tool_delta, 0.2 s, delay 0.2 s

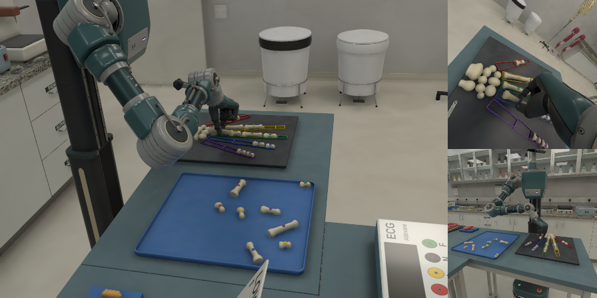R -48 628 1322, -1 100 1, 48 0 88, 0, tips 15 35 124, 16 56 126, 7 45 63, -10 43 56, -22 42 51. Base. Camera 687, -3 47 88, 100 6 0

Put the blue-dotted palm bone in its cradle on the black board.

R508505510500500500499t501510497i502490496m500499500r500499500l501499500 B500500500
